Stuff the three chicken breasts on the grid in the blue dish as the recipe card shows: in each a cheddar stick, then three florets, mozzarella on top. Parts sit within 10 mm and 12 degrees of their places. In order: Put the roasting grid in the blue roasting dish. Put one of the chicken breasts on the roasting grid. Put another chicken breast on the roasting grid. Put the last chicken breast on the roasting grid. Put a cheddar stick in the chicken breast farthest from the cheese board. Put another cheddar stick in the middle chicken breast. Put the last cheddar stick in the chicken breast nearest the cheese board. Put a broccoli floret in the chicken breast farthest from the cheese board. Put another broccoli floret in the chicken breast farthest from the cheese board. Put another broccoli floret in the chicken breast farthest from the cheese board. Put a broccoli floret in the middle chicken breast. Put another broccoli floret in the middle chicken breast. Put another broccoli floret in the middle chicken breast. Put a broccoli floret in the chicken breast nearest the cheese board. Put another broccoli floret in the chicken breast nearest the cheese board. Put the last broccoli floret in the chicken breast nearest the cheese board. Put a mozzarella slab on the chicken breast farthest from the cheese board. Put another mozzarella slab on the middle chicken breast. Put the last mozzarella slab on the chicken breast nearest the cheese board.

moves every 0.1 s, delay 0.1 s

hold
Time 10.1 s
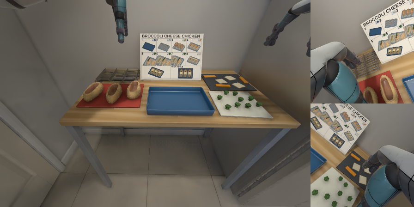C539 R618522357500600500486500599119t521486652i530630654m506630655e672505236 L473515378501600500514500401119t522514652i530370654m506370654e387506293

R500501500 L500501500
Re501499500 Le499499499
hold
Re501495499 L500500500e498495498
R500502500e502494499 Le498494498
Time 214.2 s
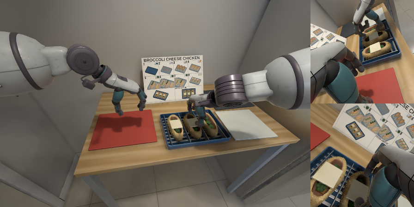C539 R553601352500600500487500599036t521519641i523597643m509554587e653501279 L478582346500600500409500458067t522486653i530399655m506398655e360520274

R545495528500516499500m500500504
R547500530500517499500
R547501530500517499500
R546501530500516499500
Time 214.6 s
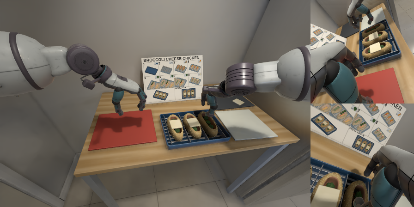C539 R570598363500600500510500600036t522519642i523598643m509554592e657504273 L478582346500600500409500458067t522486653i530399655m506398655e360520274

R546500530501516499500
R547500530501517499500
R547501529501517499500e501506502
R546501530501517499500
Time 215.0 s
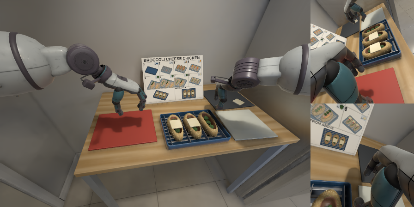C539 R588598374500600500530500595036t522519642i523598643m509554593e659505272 L478582346500600500409500458067t522486653i530399655m506398655e360520274

R547502530501516499500
R546501530501516499500
R546501529500517499500
R546502530500517499500
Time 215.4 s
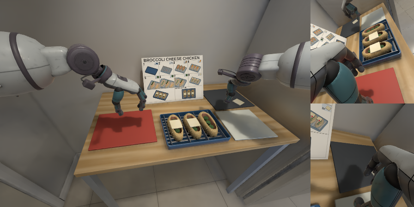C539 R610598388500600500555500584036t522519642i523598643m509554593e658506274 L478582346500600500409500458067t522486653i530399655m506398655e360520274

R546505530501516499500
R545510529501516499500
R544514528501516499500
R538518526501515498500
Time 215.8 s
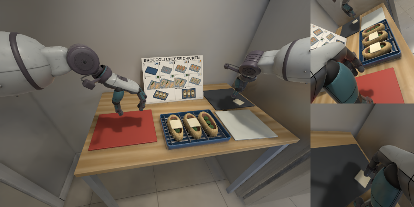C539 R630600400500600500573500568036t522519642i523598643m509554593e653506281 L478582346500600500409500458067t522486653i530399655m506398655e360520274

R532520522501514498500
R523517516501510499500
R515513511501507499500
R508507506
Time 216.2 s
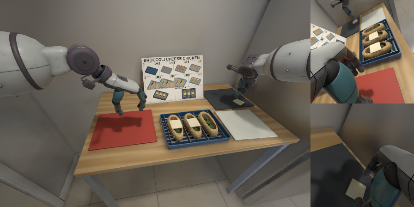C539 R644608409500600500585500553036t522519642i523598643m509554593e647509290 L478582346500600500409500458067t522486653i530399655m506398655e360520274

hold
hold
hold
R500508500
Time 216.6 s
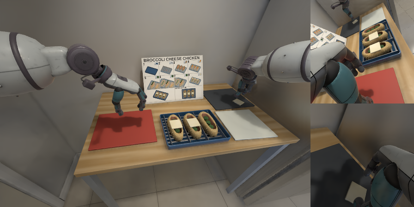C539 R646610411501600500587499550036t522519642i523598643m509554593e645510293 L478582346500600500409500458067t522486653i530399655m506398655e360520274

R500516500
R500523499
R500524500500499500500
R500521500
